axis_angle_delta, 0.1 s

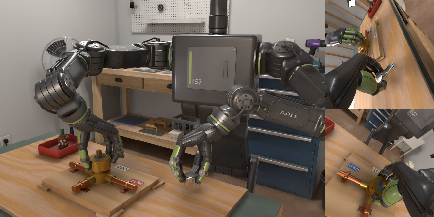R 513 -172 82, 1 2 -100, -95 30 0, 49, tips 14 15 124, 20 79 125, 4 80 125, -13 73 122, -27 87 110. L 454 52 52, 33 3 -94, -10 100 0, 25, tips 16 -27 124, 21 -68 125, 4 -66 125, -12 -63 122, -28 -65 109. Base. Camera 1094 258 405, -89 -39 -26, -40 92 -1

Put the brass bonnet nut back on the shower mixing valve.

right position: 0.0 0.0 -0.1; rotation: -0.01 0.01 -1.00 6.7; gripper: 3.4; thumb: 0.2 2.8 -0.6; index: -0.1 -1.6 -0.3; middle: 0.1 -1.2 -0.3; ring: 0.0 0.0 0.0; little: 0.0 0.2 -0.1
left position: 0.0 0.0 0.0; rotation: 0.99 0.11 -0.01 0.1; gripper: 1.0; thumb: 0.2 -1.8 -0.5; index: -0.1 1.3 -0.4; middle: 0.0 0.4 -0.2; ring: 0.0 0.0 0.0; little: 0.0 0.0 0.0
base: 0.0 0.0 0.0
